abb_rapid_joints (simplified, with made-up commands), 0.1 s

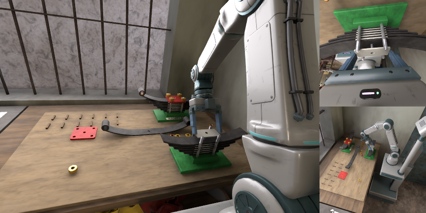R joints 0 23 -11 114 -2 79 -11, 375 -71 151, -59 0 -81, 1 -100 -1, 97. Torso joints 495. Base. Camera -32 256 462, 86 -27 -44, -25 -96 11
MoveAbsJ [-0.1,23.4,-11.2,113.6,-2.1,78.7,-11.3], v10, fine, tool0;
g_MoveTo 97.0;
Set_torso [495.2];
Set_base [0.0,0.0,0.0];

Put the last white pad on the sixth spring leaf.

MoveAbsJ [0.0,24.7,-11.1,114.2,-2.0,76.9,-11.3], v80, fine, tool0;
g_MoveTo 93.0;
